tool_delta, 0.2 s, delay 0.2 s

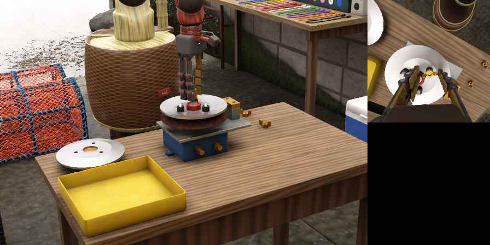R 6 555 1629, 0 100 0, 57 0 82, 50. Base. Camera 727, -2 37 93, 100 4 0

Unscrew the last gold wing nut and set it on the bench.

R501500500500500547461 B500500500
